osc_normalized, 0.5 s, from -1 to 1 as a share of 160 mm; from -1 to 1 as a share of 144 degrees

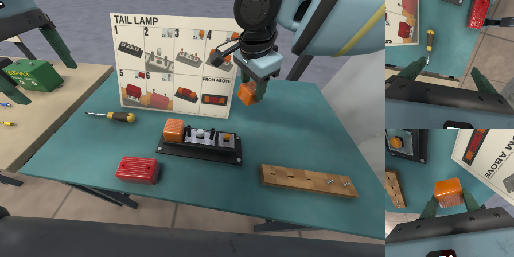R 554 -144 140, 14 -28 -95, 91 41 2, 55. L 437 300 234, 0 0 -100, -100 9 0, 110. Base. Head 4 52. Camera 214 4 383, 61 4 -79, 6 -100 0

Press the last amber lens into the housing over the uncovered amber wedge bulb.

[-0.611, 0.337, -0.053, 0.001, 0.003, -0.174, 0.14, 0.000, 0.000, 0.000, 0.000, 0.000, 0.000, -1.00, 0.000, 0.000, 0.000, 0.000, 0.000]
